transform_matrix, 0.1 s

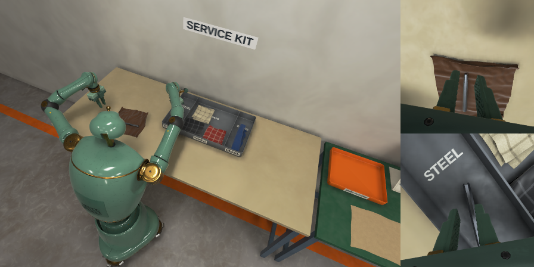R 733 -125 85, 20 -12 -97, -46 -89 1, 23. L 481 328 152, -1 -13 -99, 100 -6 0, 23. Base. Camera -350 -621 1287, 60 17 -78, 36 -93 7
right matrix: 0.864 -0.461 0.202 0.733 -0.446 -0.887 -0.119 -0.125 0.235 0.013 -0.972 0.085; gripper: 0.023
left matrix: 0.062 0.998 -0.005 0.481 0.990 -0.062 -0.130 0.328 -0.130 0.003 -0.991 0.152; gripper: 0.023
base: 0.000 0.000 0.000

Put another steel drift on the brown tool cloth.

right matrix: 0.864 -0.459 0.206 0.736 -0.443 -0.888 -0.121 -0.128 0.239 0.013 -0.971 0.057
